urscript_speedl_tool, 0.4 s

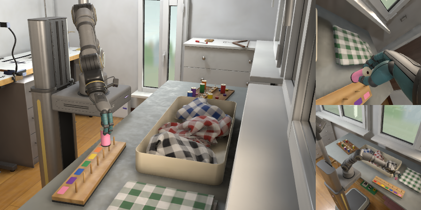R -152 397 922, 2 100 -5, 38 -6 -92, 22, tips 13 21 105, 20 54 105, 5 56 105. Base. Camera 580, 1 32 95, 100 -2 0

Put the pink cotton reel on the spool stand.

speedl(in_tool([0.003, 0.000, 0.000, 0.01, 0.01, 0.00]), a=5)
rq_move(233)
set_thumb([0.000, 0.000, 0.000])
set_index([0.000, 0.000, 0.000])
set_middle([0.000, 0.000, 0.000])
set_base([0.001, -0.032, 0.002])
